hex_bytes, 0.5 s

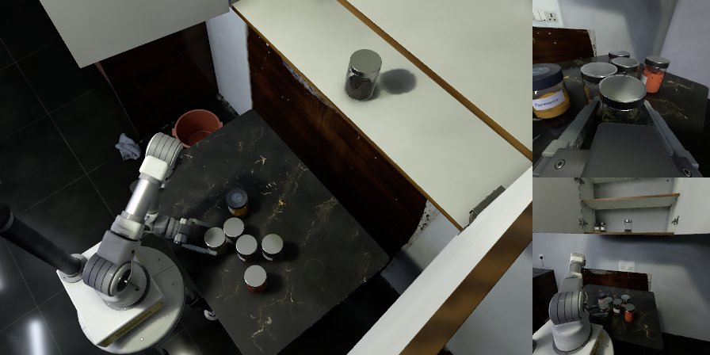R -206 1427 483, 93 31 -19, -20 0 -98, 75. Camera 1494, -2 89 45, 100 2 0

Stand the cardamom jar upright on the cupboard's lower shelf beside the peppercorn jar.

8588017B48008008003BA
